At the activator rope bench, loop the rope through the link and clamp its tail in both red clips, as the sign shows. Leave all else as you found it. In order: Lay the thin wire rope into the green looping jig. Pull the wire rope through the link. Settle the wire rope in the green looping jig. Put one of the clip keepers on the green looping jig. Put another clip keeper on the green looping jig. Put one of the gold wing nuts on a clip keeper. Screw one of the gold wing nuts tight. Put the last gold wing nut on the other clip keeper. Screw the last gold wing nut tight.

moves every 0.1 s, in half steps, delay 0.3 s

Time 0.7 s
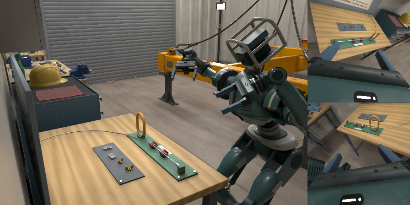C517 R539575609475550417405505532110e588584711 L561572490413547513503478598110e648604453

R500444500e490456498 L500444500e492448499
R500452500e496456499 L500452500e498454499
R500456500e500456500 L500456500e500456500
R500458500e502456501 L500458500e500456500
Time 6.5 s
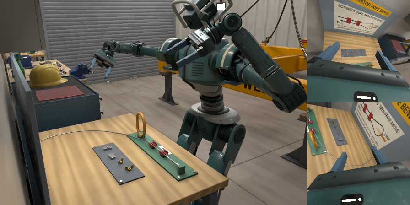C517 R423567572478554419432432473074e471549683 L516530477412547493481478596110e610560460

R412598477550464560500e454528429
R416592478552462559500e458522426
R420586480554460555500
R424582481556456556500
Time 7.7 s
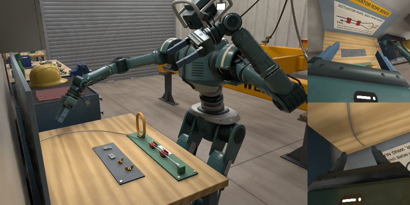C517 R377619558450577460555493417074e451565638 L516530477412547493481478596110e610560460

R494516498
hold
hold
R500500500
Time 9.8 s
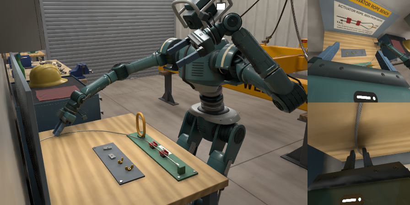C517 R375633553448576461560500420022e452570630 L517530477412547493481478596110e610560460

hold
hold
hold
hold
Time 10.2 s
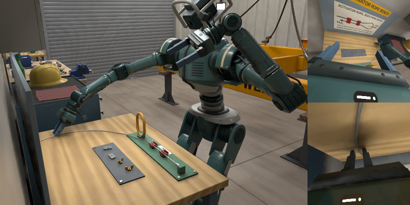C517 R375633553448576462560500420023e452570630 L516530477412547493481478596110e610560460

R501500498500500500478
hold
hold
hold
hold
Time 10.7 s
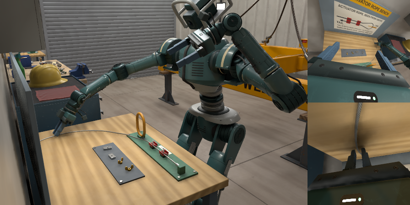C517 R375633553448576462560500420005e452570630 L516530477412547493481478596110e610560460

hold
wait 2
R503492503501508496500
R506482507505518493500
R510468512509532488500
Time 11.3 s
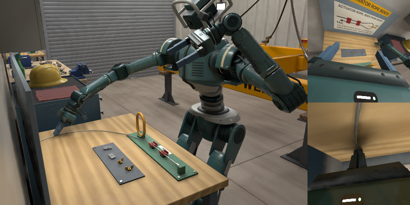C517 R375633553448577462559500419003e452570630 L516530477412547493481478596110e610560460

R515458517512546485500
R520446521513556482500
R526444521512560479500
R532442523509566476500
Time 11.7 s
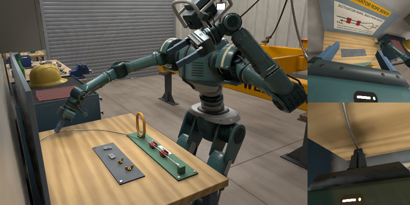C517 R377627556447582478540501409002e450566628 L516530477412547493481478596110e610560460

R534446524507566475500
R536450523505566476500
R541456522502566477500
R545458522502566479500
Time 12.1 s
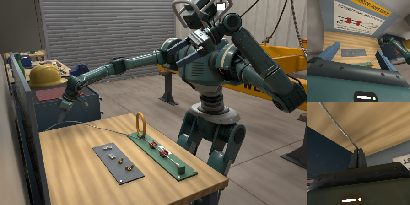C517 R384614561460591509490505401002e449559620 L516530477412547493481478596110e610560460

R548460521499566480500
R549466519498566484500
R552470516497568486500 L499502502500500500460
R555474513496568488500 L496510505503500499460
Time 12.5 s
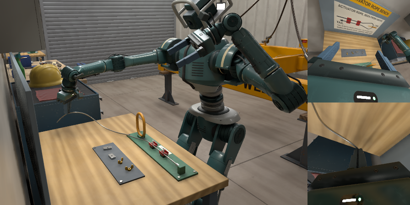C517 R392606566480595522451509413002e449554614 L516530477412547493481478596110e610560460

R557476509497568490500 L489520511503500497460
R557480507499570491500e497496520 L478540519507502494460
R559484503501570492500e497488525 L468560528512502490460
R560488500503570493500e496480526 L463578539514504486460
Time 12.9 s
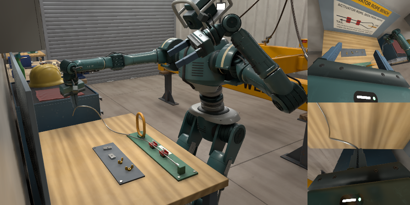C517 R404600569500597524416513447002e449553616 L515532478412548494481477596088e610561460

R560492495505570493500e497474525 L461588547514504486468
R560498489507570494500e497470520 L462594554514504486500
R560502484507570492500e496474516 L464594559514506486500
R557506479509570488500e498490510 L468592561514508486500
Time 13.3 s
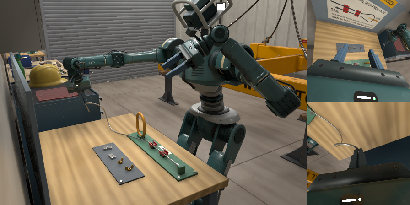C517 R418597569518596520402518500002e448549622 L507550487417556502481469593047e604566460

R555506474509568487500 L471588564512508485500
R555512470512568485500 L478592569512508485500
R552514464511568483500 L482590570511508487500
R550518459509566482500 L485588572509510487500
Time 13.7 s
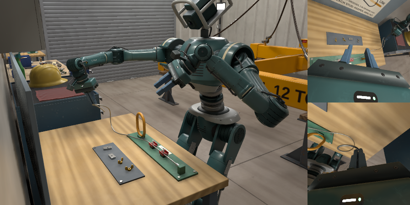C517 R429598565532594514413523543002e448547624 L501567499423563511483463591038e596576462

R548522454508566479500 L488588575509510487500
R544526448507566477500 L492586576509512487500
R539528442503566475500 L498584578509512487500
R539532438500566477500 L503582581509512488500
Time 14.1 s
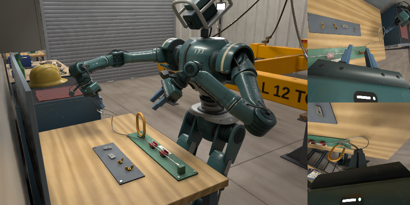C517 R439602557548588501446528580002e448552624 L497585515431569521485457589038e590586467

R537536437498564478500 L507580582509514488500
R542530452496550481500 L508570574508514490500
R549524472497534486500 L508558563507512492500
R555514491498518493500 L509540544505508493500
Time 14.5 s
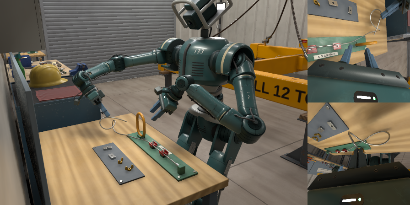C517 R449610543558577473499533594002e449559626 L497604534440573533490452587038e586596475

R557510503501508498500 L506524528502504494500
R557508509 L504512512
R557508513
R559508514
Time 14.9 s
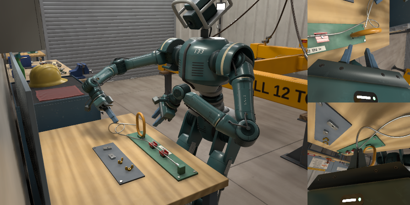C517 R459612541557574465512534593002e450563633 L499612542445574538492450586038e585601480

R555508513
R546506509
R534504507
R519502505501500498500
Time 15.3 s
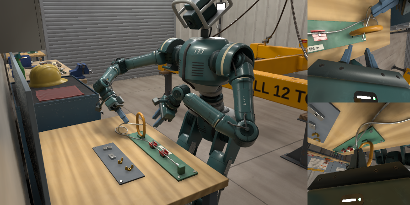C517 R473614544557574465512534593002e450563638 L499612543445574538492450586038e585602480

hold
hold
hold
L493506508502500501488
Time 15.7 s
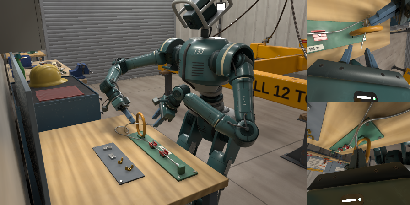C517 R476615545558574465512534593002e451564639 L499612543445574538492450586038e585602480

L484512520501500503500
L474520529501500503500
L471526530
L476526523
L482522514
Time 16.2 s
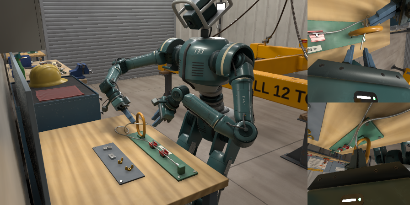C517 R476615545558574465512534593002e451564639 L496614546444573539493449586026e582604483

L491514507
L497504501
hold
L500500500500498500474
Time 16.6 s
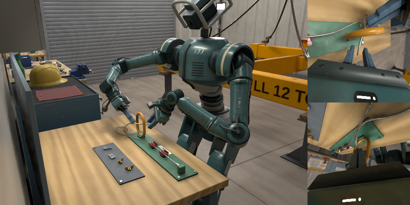C517 R476615545558574465512534593002e451564639 L492619550444573539493449586026e579606486

hold
hold
L498500499
hold
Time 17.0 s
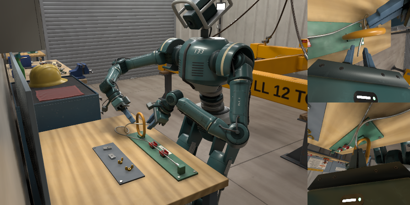C517 R476615545558574465512534593002e451564639 L492619550444573539492449586018e580607487

hold
L500500500
hold
hold
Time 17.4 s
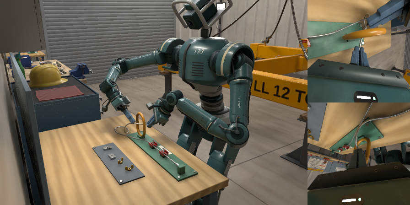C517 R476615545558574465512534593002e451564639 L492619550444573539492449586004e579607487

R500500500500500500514
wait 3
R497496503
R491486507
R481470510499498502520 L506500500499504502500
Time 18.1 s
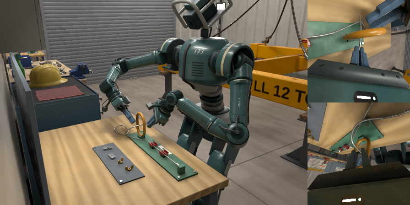C517 R476615545558574465512534593016e451564639 L492619550444573538492449586004e579607487

R473452515499494504500 L516500498496508500500
R475432514499482508500 L535500492489514500500
R489418506500464517500 L554498487480522501500
R507420492498450527500 L566500478476532501500
